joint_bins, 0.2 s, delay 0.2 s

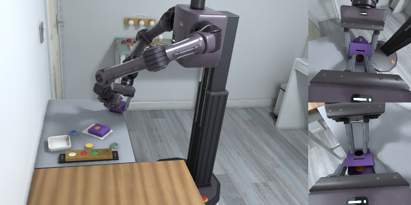R joints 32 49 -74 113 -20 -27 -126, 424 -15 21, 40 58 -71, 82 -57 0, 71. L joints 81 24 -115 75 -45 42 -158, 443 12 41, -42 -57 -71, -81 59 0, 24. Torso joints 754. Base. Camera 708 1441 778, -28 -85 -44, -96 27 8

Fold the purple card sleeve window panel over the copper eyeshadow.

128 128 128 128 128 128 128 163 127 127 127 126 129 128 127 56 128 128 128 128
